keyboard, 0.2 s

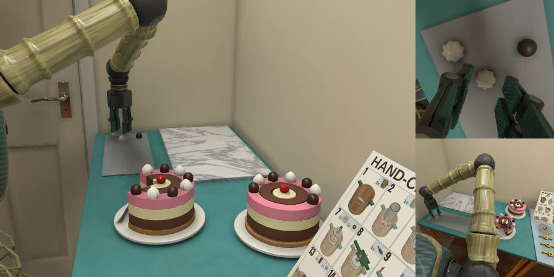R -332 431 1406, 0 100 0, 93 0 -36, 39. Camera 481, 1 32 95, 100 -2 0

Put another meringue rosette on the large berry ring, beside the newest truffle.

> d1 f16
